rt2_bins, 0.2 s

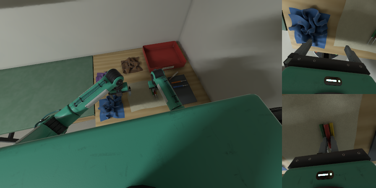R 536 -220 26, 0 -1 -100, 0 -100 1, 12. L 478 46 150, -1 0 -100, 0 -100 0, 110. Base. Head -12 62. Camera 118 -14 832, 45 -10 -89, -21 -98 0

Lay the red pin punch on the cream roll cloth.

0 128 129 127 128 128 128 235 128 128 128 128 128 128 0 128 128 128 128 128
